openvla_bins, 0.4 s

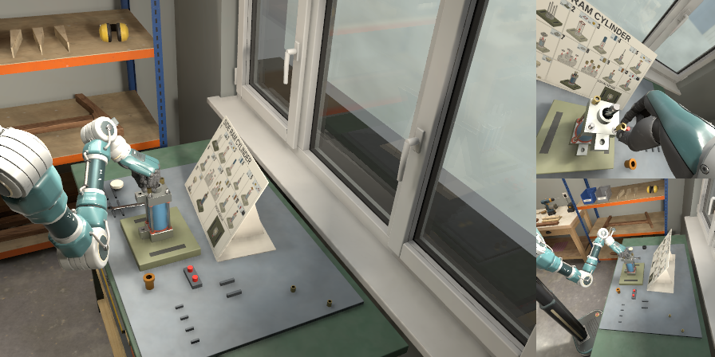R -340 27 1543, -1 81 58, 100 -4 8, 1, tips 15 36 124, 16 59 125, 7 45 63, -10 43 56, -22 42 50. Base. Camera 1920, 6 -83 -56

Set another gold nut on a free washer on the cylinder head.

128 133 132 128 128 128 0 128 128 128 128 128 128 128 128 128 128 128 128 128 128 128 128 128 128
